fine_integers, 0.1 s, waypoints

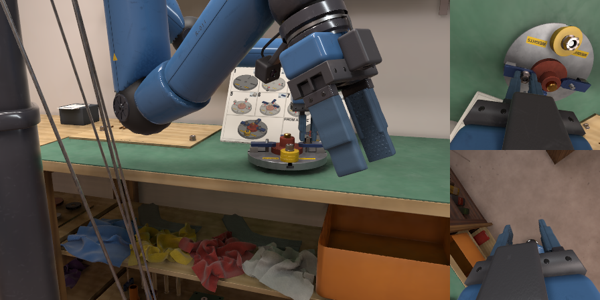R 195 -574 225, 14 -43 -89, -95 -31 0, 57. L 613 2 78, 0 0 -100, -87 50 0, 21. Base. Camera -117 -852 337, 46 85 -26, 88 -48 -1
19537,-57377,22547,22730,-16541,5509,5704,61300,182,7843,15716,-27186,2,2069,0,0,0

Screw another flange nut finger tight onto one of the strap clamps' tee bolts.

19549,-57440,22627,22722,-16579,5472,5704,61235,169,7844,15606,-27244,-4,3471,3,0,2
